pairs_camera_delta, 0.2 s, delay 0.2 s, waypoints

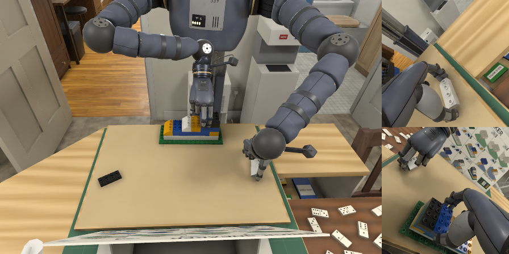R 50 -30 848, -2 77 64, 0 64 -77, 57, tips 14 9 124, 23 81 125, 5 81 124, -10 43 56, -22 42 50. L 209 122 772, -1 76 65, -17 64 -75, 71, tips 14 -4 124, 24 -90 125, 6 -90 125, -10 -40 66, -21 -40 59. Base. Camera 618, 2 -76 -65

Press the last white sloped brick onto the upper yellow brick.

R: position x=-1 y=+1 z=+2 rotation rx=+0.2 ry=-0.1 rz=+0.1 grip=-14 thumb thumb_x=+4 thumb_y=+43 thumb_z=-11 index index_x=-1 index_y=-21 index_z=-3 middle middle_x=+0 middle_y=-19 middle_z=-4 ring ring_x=+0 ring_y=-1 ring_z=+1 little little_x=+0 little_y=+0 little_z=+0 | L: position x=+0 y=+0 z=-1 rotation rx=+0.1 ry=-0.8 rz=+0.1 grip=-1 thumb thumb_x=+0 thumb_y=+0 thumb_z=+0 index index_x=+0 index_y=+0 index_z=+0 middle middle_x=+0 middle_y=-1 middle_z=+0 ring ring_x=+0 ring_y=+0 ring_z=+0 little little_x=-1 little_y=+0 little_z=+0 | base forward=+0 left=+0 turn_left=+0.0
